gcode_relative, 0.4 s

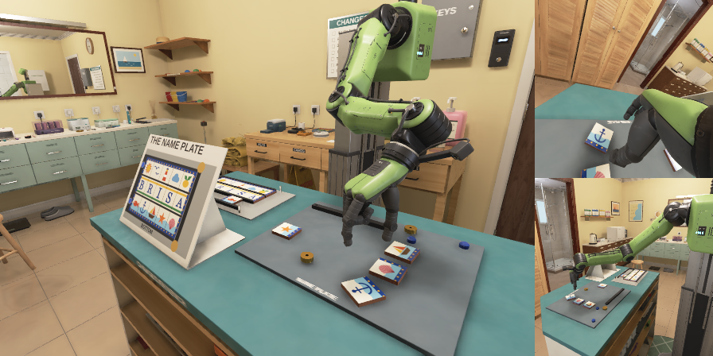R 438 -626 107, 6 -10 -99, -29 -95 7, 42, tips 15 8 124, 15 85 125, 6 44 74, -10 40 66. Base. Camera 716 -1001 367, -81 50 -32, 53 84 -3

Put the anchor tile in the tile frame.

G91 G1 X-0.2 Y-0.2 Z-35.0
